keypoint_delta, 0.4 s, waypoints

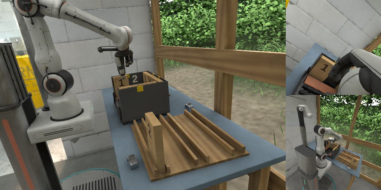R -149 209 1057, -3 97 26, -15 -26 95, 43, tips 22 35 176, 34 99 178, 10 99 178, -14 57 94, -31 55 85. Base. Camera 475, -4 32 95, 99 11 0

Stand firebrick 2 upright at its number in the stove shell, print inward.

R528501359494500487553506483t500500500i499499500m500499500r500500499l500500500 B500500500
